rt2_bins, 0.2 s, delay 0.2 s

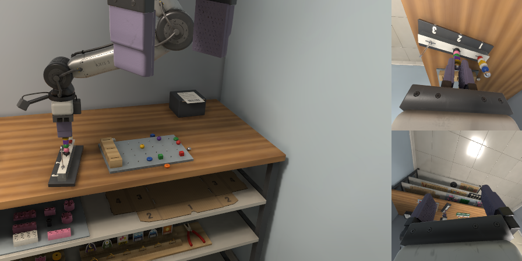R 632 -125 528, 0 0 -100, 0 -100 0, 94. L -8 158 117, 0 0 -100, -82 57 0, 13. Base. Camera 855 -385 610, -54 73 -43, 78 62 8

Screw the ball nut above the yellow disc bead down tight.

0 128 128 128 128 128 128 0 128 128 128 128 128 127 180 128 128 128
